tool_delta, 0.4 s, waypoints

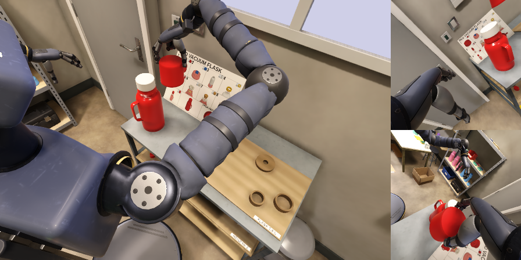R -73 402 642, 0 100 0, -97 0 26, 83, tips 15 -1 124, 24 97 125, 6 97 125, -10 42 56, -22 41 51. L -532 526 730, 19 97 17, -72 26 -65, 96, tips 15 12 123, 21 -106 124, 4 -106 125, -13 -107 122, -28 -104 102. Camera 817, 2 78 63, 100 -3 0

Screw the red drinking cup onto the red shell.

R475620496500499457486t501527500i499486501m500486499r500500500l500500500 L500500500500500500500
